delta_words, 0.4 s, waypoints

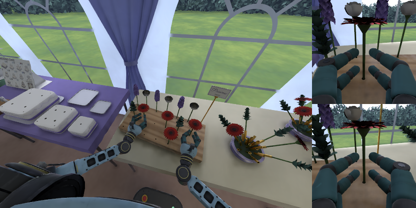R 210 571 297, 38 3 92, 92 3 -38, 16, tips 18 -16 132, 19 16 132, -19 16 131, -19 -16 131. L -93 571 422, 38 2 93, 93 3 -38, 17, tips 19 16 131, 19 -17 132, -19 -16 131, -19 16 132. Base. Camera 681, 0 72 69, 100 0 0

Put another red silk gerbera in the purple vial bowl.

R right 8 away 20 tipaway 0 open 1t500500500i500500500m500500500r500501500 L right 8 down 1 away 20 tipaway 0 open 1t500500500i500500500m500500500r500500500 B500500500
